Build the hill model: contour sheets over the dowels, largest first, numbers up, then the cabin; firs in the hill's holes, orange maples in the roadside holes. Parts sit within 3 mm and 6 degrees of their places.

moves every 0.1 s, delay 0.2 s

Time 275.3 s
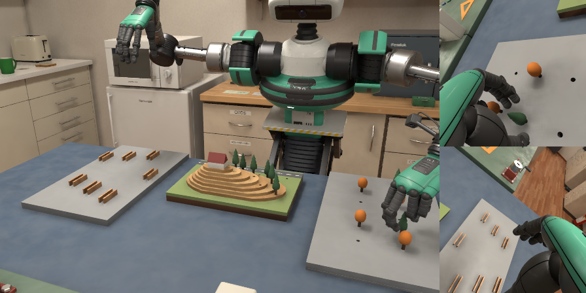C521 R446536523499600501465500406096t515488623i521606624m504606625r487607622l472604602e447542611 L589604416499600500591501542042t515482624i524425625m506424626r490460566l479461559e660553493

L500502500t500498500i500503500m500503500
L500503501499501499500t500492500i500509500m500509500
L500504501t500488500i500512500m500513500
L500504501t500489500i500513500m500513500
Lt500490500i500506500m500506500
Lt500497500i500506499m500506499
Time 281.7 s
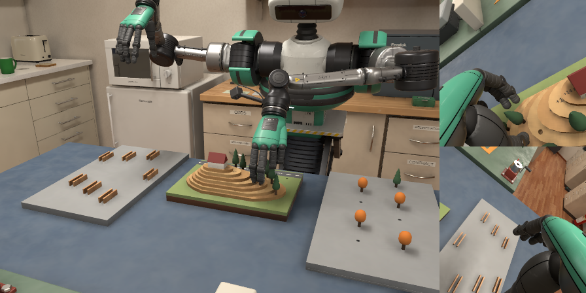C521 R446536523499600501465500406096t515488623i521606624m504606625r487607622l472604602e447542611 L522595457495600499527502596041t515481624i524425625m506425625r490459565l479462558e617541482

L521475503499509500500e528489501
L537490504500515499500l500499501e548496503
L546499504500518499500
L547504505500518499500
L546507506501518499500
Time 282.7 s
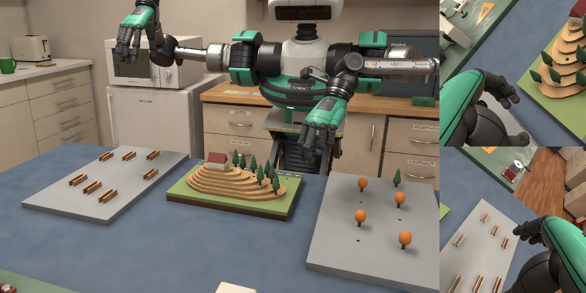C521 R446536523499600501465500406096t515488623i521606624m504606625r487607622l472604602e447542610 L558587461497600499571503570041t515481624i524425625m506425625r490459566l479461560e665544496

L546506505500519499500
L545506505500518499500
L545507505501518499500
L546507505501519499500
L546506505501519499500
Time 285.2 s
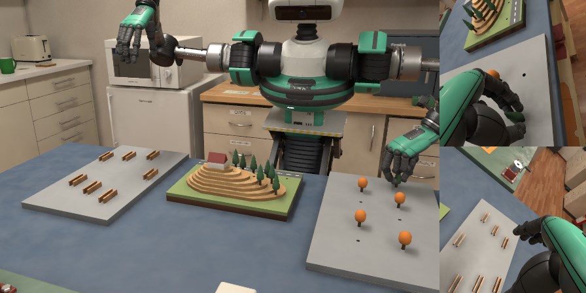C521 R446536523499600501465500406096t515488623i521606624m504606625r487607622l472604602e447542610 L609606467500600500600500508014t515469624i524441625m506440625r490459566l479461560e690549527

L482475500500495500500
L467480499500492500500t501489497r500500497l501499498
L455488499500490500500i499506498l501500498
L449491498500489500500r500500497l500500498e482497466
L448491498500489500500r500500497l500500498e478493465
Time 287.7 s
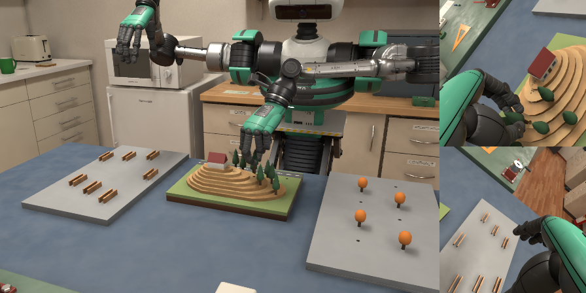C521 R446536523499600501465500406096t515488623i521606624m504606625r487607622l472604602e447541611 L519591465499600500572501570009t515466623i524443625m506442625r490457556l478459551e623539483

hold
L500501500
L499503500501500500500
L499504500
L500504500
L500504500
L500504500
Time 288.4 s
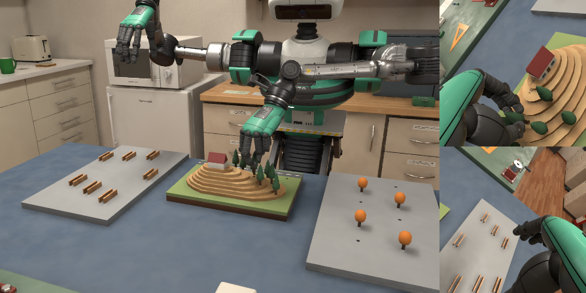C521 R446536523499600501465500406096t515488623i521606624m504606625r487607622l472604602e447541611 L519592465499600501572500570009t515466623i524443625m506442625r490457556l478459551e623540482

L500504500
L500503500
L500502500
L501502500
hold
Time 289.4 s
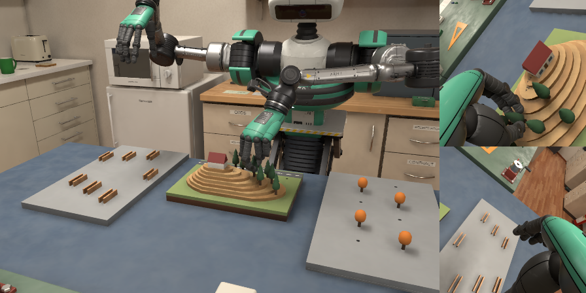C521 R446536523499600501465500406096t515488623i521606624m504606625r487607622l472604602e447541611 L519595465499600501572500570009t515466624i524443625m506442625r490457556l478459551e623541482

Lt500501500i500498500m500498500
Lt500502500i500497500m500497500
Lt500502500i500497500m500497500
Lt500509500i500489500m500491500r500500503l500500502
Lt500513500i500485500m500486500r500501504l500501503
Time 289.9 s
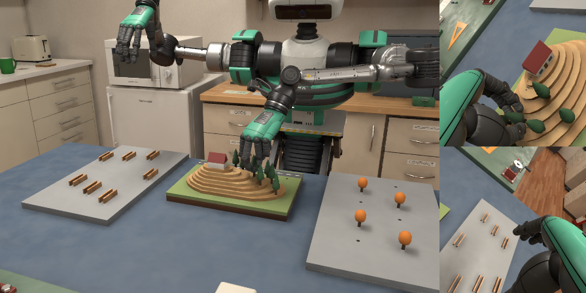C521 R446536523499600501465500406096t515488623i521606624m504606625r487607622l472604602e447541611 L519595465499600501572500570015t516469624i524440625m506439625r490457556l478459551e623541482

Lt500510500r500502507l501502506
Ll500501503
Lt500502500r500500504
Lr500500502l500500502
L500495500r500500502
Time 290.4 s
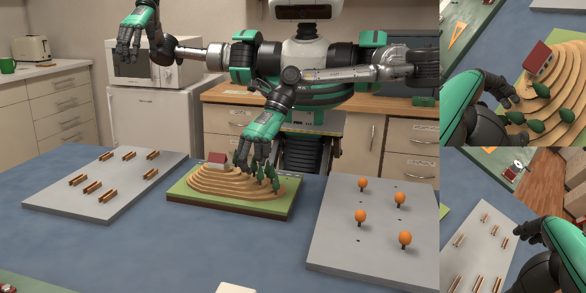C521 R446536523499600501465500406096t515488623i521606624m504606625r487607622l472604602e447541611 L519595465499600501572500570041t515481624i524425625m506425625r490459563l478460556e623541482

L500486500
L504479500r500500502l500500502
L511475500500502500500e513487502
L524481499500506500500
L540494498500509500500
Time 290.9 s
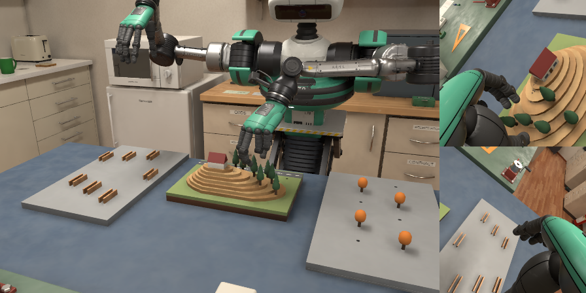C521 R446536523499600501465500406096t515488623i521606624m504606625r487607622l472604602e447542611 L521587465499600501573500569042t515482624i524425625m506425625r490459566l478460559e626537483

L550503497500511500500l501501501
L553507497500512500500
L552508498500512500500e553508519
L552508498500512500500
L552507497501512500500
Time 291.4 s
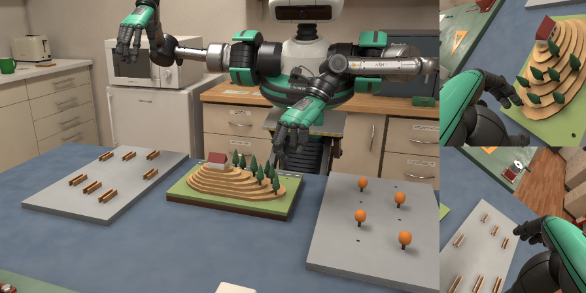C521 R446536522499600501465500406096t515488623i521606624m504606625r487607622l472604602e447542611 L546588464499600500585501553042t515482624i524425625m506425625r490459566l479461560e652541489

L553508497501512499500
L553508497500512499500
L552507498500513500500
L546512498501511500500
L535520498501508499500
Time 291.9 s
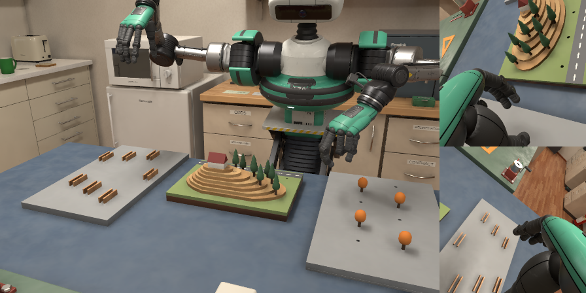C521 R446536523499600501465500406096t515488623i521606624m504606625r487607622l472604602e447542611 L575591462498600499595502532042t515482624i524425625m506425625r490459566l479461560e675546505

L521524498501505499500
L508522499
L501516500
hold
L500501501
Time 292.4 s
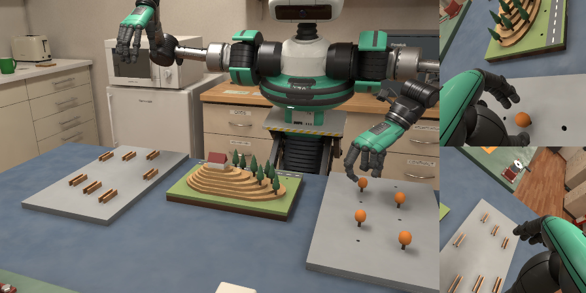C521 R446536523499600501465500406096t515488623i521606624m504606625r487607622l472604602e447542611 L585602461499600500597501525042t515482624i524425625m506425625r490459566l479461560e680549510

hold
hold
L501502500499500500500t500495500i500505500m500505500
L501505500t500490500i500511500m500510500
L500506500t500489500i500512500m500511500
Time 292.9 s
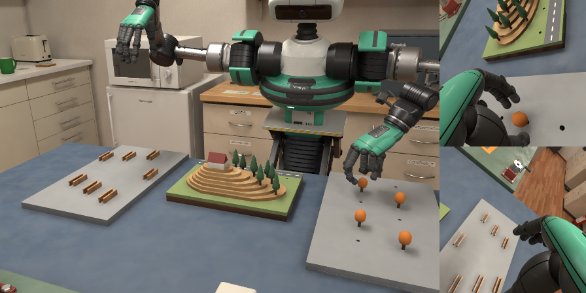C521 R446536523499600501465500406096t515488623i521606624m504606625r487607622l472604602e447542611 L585603462499600500597501525040t515481624i524425625m506425625r490459566l479461560e680549511

L500505500t500490500i500511500m500511500
Lt500496500i500505500m500504500
Li500503500m500504500
Lm500500499
L500499500t500493498i499504499m500503499r500500498l500499498
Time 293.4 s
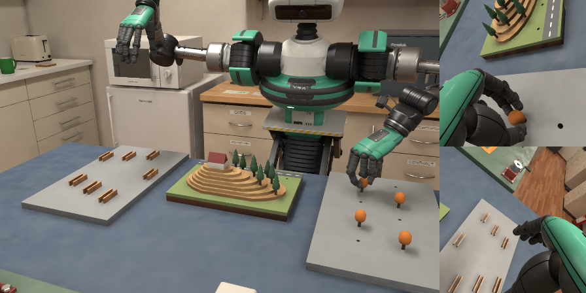C521 R446536523499600501465500406096t515488623i521606624m504606625r487607622l472604602e447542611 L585605462499600500597501525017t515470624i524438626m506437625r490459566l479461560e680550511

L500492500t501488496i499506498m500505498r500500497l501500497
L499483501499499499500t501487496
L491477504500498499500t501487497i499508498m500507498r500500497l501500497
L480476507500497500500t501488497r500500497
L466481512500496500500l500500498e485492482
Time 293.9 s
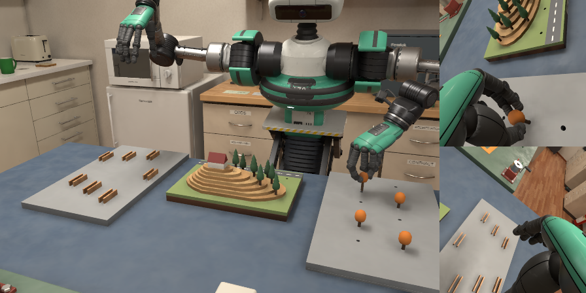C521 R446536523499600501465500406096t515488623i521606624m504606625r487607622l472604602e447542611 L584599462500600499597500526014t515468623i524439625m507438625r490459563l479461557e680549510

L455489517500495500500r500500497l500500498e477490475
L451492519500494500500l500500498
L450493519500493500500
L450492519500493501500t502488496r500499497l500499498
L450493520500494501500
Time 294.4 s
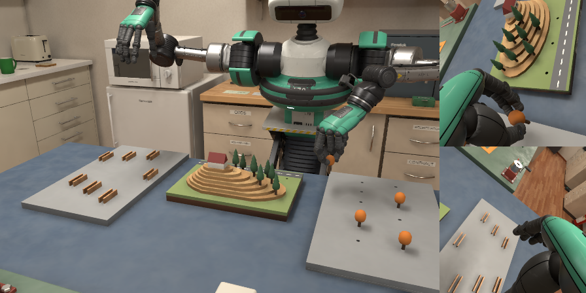C521 R446536523499600501465500406096t515488623i521606624m504606625r487607622l472604602e447542610 L560592471500600500593500536014t515469624i525440626m507439625r491460559l479461553e666544497

L451493519500494501500e455489477
L451492518500493501500e450488480
L450492519500493500500r499499499l500499499e448490483
L450493519500493500500e445489488
L451493519500494501500e446490493
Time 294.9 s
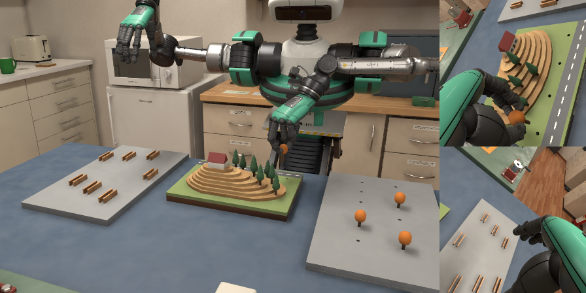C521 R446536523499600501465500406096t515488623i521606624m504606625r487607622l472604602e447542610 L533588482500600500588500547014t515469624i525440626m507439625r490459557l479459552e640539485

L451493520500494501500e446492497
L451493519500493501500e445494501
L450492518499493501500e446493506
L450495519499494500500e446494511
L453501519500494500500e449499514
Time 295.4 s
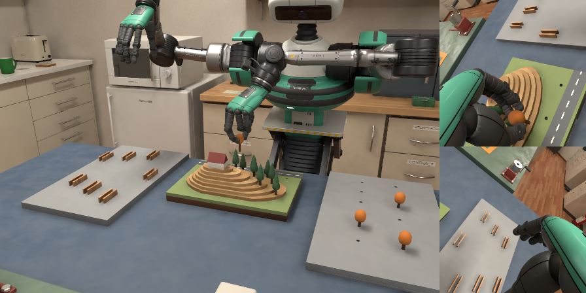C521 R446536522499600501465500406096t515488623i521606624m504606625r487607622l472604602e447542610 L506584492500600501582500557014t515469624i525440626m507439625r490458556l478459551e610535484

L466517514500496501500e461506512
L480531508500497501500
L492530502
L498522500
L501512500
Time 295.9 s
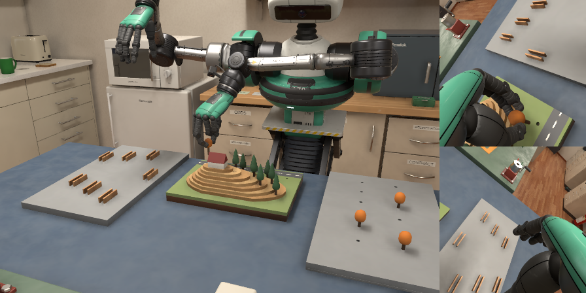C521 R446536523499600501465500406096t515488623i521606624m504606625r487607622l472604602e447542611 L489594499500600501577500563014t515469624i525440626m507439625r490458556l478459551e591538489

L501505501
hold
hold
hold
L500501499499500500500t503488496i498507497m499506497r500499499l500499500
L499503499498500500500
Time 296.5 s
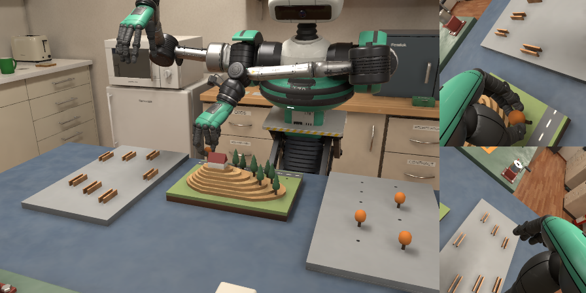C521 R446536523499600501465500406096t515488623i521606624m504606625r487607622l472604602e447542611 L489597499499600501578500563014t515469624i525440626m507439625r490458556l478459551e591540489

L499504499498500500500
L500504500
L500504500
L500504500
L500505500t500490498i499506498m500504499
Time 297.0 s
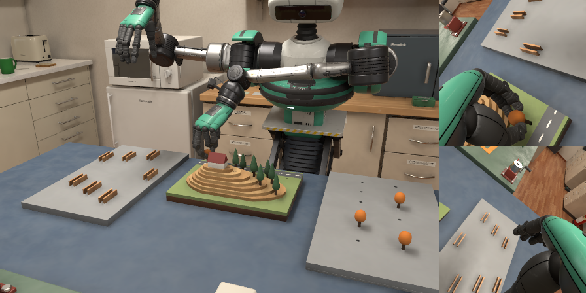C521 R446536523499600501465500406096t515488623i521606624m504606625r487607622l472604602e447542610 L489599498499600499578501563014t517469623i524440625m506440624r490457556l478458551e591541489

L500504500t500492498m500503499
L500504500
Li499505499
L501502500
hold
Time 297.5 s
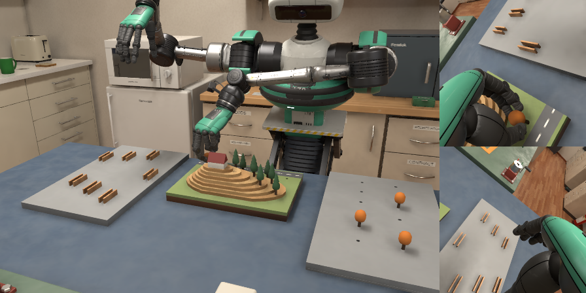C521 R446536523499600501465500406096t515488623i521606624m504606625r487607622l472604602e447542610 L489602498499600499578501563014t516469624i524440625m506439625r490457556l478458551e590542489

L500500500
hold
hold
Lt500494499i499504499m500502499
Lt500498500i500501500m500501500
Lt500501500i500499500m500499500
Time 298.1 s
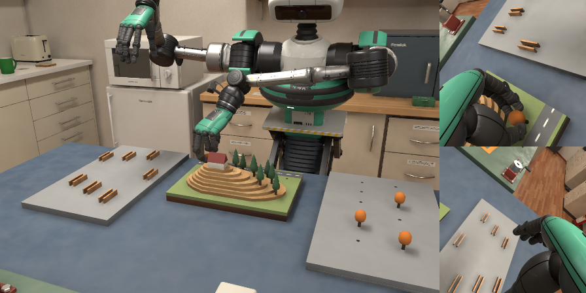C521 R446536523499600501465500406096t515488623i521606624m504606625r487607622l472604602e447542610 L489602498499600499578501563014t516469624i524440626m506439625r490457556l478458551e590542489

Lt500501500i500498500m500499500
Lt500502500i500498500m500498500
Lt500502500i500497500m500497500
Lt500506500i500492500m500493500r500501502l500501501
Lt500511500i500487500m500488500r500502504l500502503
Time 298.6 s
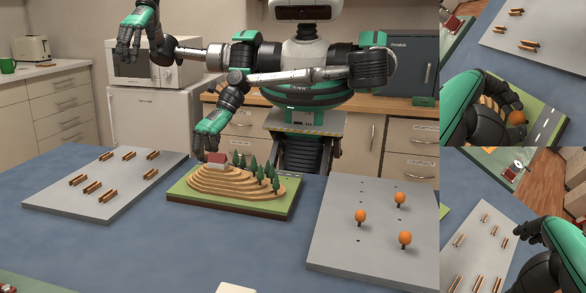C521 R446536523499600501465500406096t515488623i521606624m504606625r487607622l472604602e447542610 L489602498499600499578501563019t516471624i524438626m506437625r490457556l478458551e590542489

Lt500509500r500501503l501502506
Lr500501506l501501503
Ll501502503
Lr500500504l501501503
L500498500r500500502l500501504
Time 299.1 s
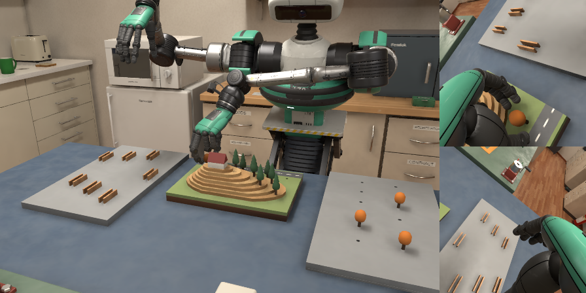C521 R446536523499600501465500406096t515488623i521606624m504606625r487607622l472604602e447542610 L489602498499600499578501563041t516481624i524424626m506425625r490459561l478460556e590542489

L500490500r500500502l500500502
L501480500t499500500l500500501e500488501
L501470501r500500502e503483501
L502462499e504483501
L509459492500501500500e512483498
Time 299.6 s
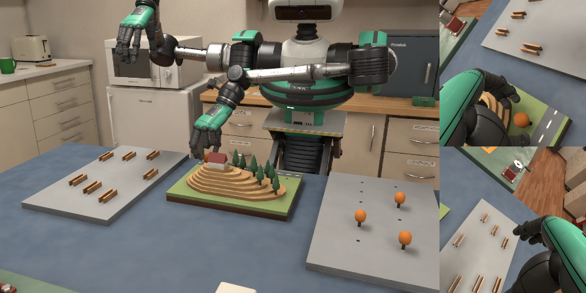C521 R446536523499600501465500406096t515488623i521606624m504606625r487607622l472604602e447542610 L489596498499600499577502563042t515482624i524424626m506425625r490459565l478461559e591538489

L518464483500502500500
L529477474500503500500
L536491468500503499500
L538500465501503499500e544505489
L538504465501504500500e544506492
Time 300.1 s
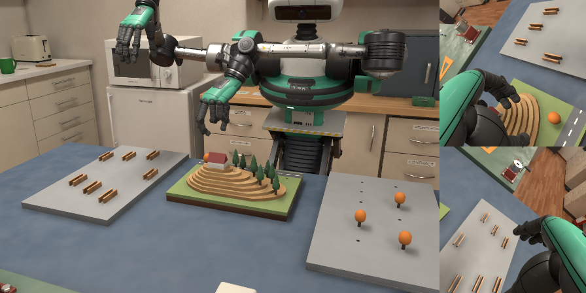C521 R446536523499600501465500406096t515488623i521606624m504606625r487607622l472604602e447542610 L499579489499600498580502561042t515482624i524424626m506425625r490459566l478461559e605533485

L538505465500504500500e542507495
L539505465500503500500
L539506465501503499500
L539505465501504499500
L538506465500504500500
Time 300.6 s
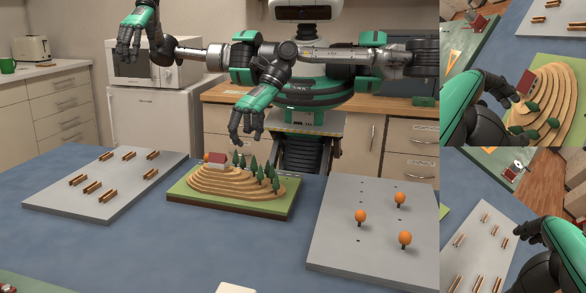C521 R446536523499600501465500406096t515488623i521606624m504606625r487607622l472604602e447542610 L520581470499600499583502555042t515482624i524424626m506425625r490459566l478461559e629538483

L538506465500503500500e532507506
L539505465501503500500e529505507
L539504465500503500500e525505507
L538506465500504500500
L538506465500504500500
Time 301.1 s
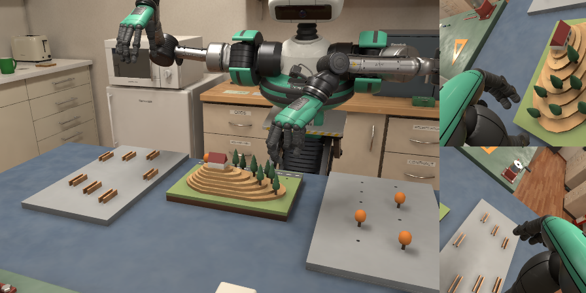C521 R446536523499600501465500406096t515488623i521606624m504606625r487607622l472604602e447542610 L541584450499600500587501550042t515482624i524424626m506425625r490459566l478461559e646542486

L538506465500503499500
L538505465500503499500
L538507466500504500500
L535512469500503500500
L524524479500502500500e503507501
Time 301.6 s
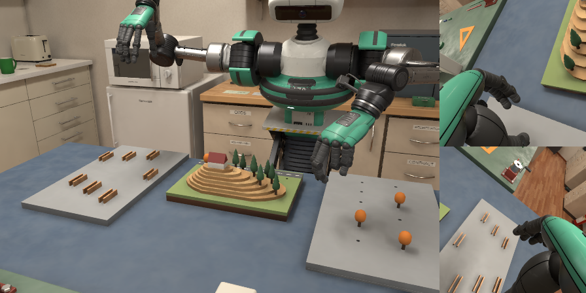C521 R446536523499600501465500406096t515488623i521606624m504606625r487607622l472604602e447542610 L562588431499600500590501544042t515482624i524424626m506425625r490459566l478461559e653547489

L511532490
L503529496
L501520499
L500510501
L500502501500500500500
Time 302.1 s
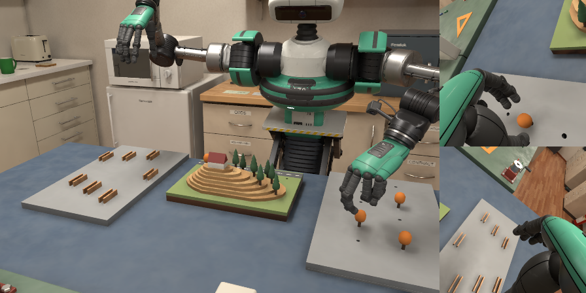C521 R446536523499600501465500406096t515488623i521606624m504606625r487607622l472604602e447542610 L571601423499600500591501541042t515482624i524424626m506425625r490459566l478461559e654552489

hold
hold
L499502500t500497500i499505499m500503500
L500504501t500491500i499511499m500509500
L500505501t500488500i500513500m500512500
L500505500t500489500i500511500m500512500
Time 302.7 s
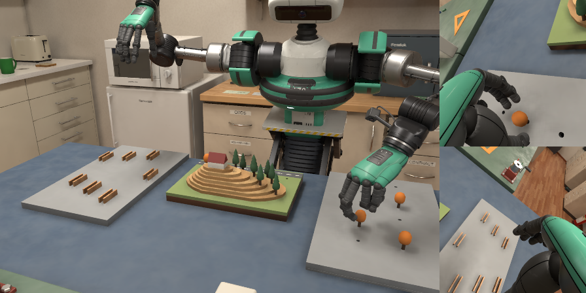C521 R446536523499600501465500406096t515488623i521606624m504606625r487607622l472604602e447542610 L570603423499600500591501541039t515481624i524427625m506426625r490459566l478461559e654552489

Lt500492500i500505500m500505500
Lt500497500i500503500m500503500
Lt500500499m500501499
L500498501t501495498i499505499m500504498r500500498l500500499
L500491501500500499500t501489496i499507497m500506497r500500497l501500497
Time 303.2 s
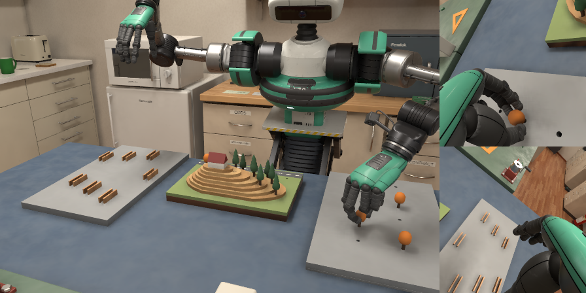C521 R446536523499600501465500406096t515488623i521606624m504606625r487607622l472604602e447542610 L570605423499600500591501541017t515470625i524438626m506438626r490459566l478461559e654553489

L500481500t502487497m500506498
L500470500t501487497i499507498m500506498r500500497l501499497
L499462502r500500497l501499497
L491459510500501500500e499483500
L482462519500502500500r500500497l500500498
